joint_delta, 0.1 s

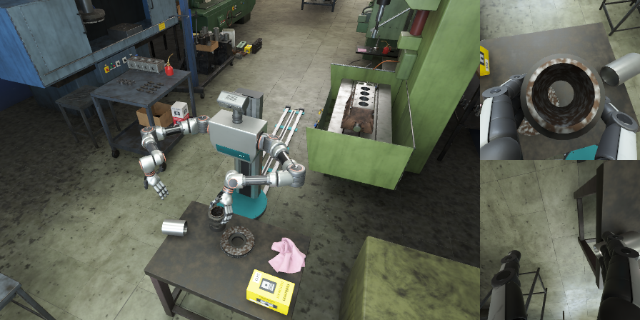R joints 89 47 -81 104 91 -98 -33, 608 -290 183, 0 0 -100, 0 100 0, 126, tips 0 -75 145, 23 74 147, 0 74 147, -23 74 147. L joints 104 45 -97 105 -108 68 -35, 628 179 226, 57 -11 -82, -18 -98 0, 89, tips 0 57 144, 23 -46 147, 0 -50 147, -23 -46 147. Torso joints 466. Base. Camera 1435 747 1453, -68 -36 -64, -46 89 -1

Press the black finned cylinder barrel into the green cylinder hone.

R500502500503499500502500 L520537502604495536571485t500472499i500515499m500516500r500515499 T501 B500500500
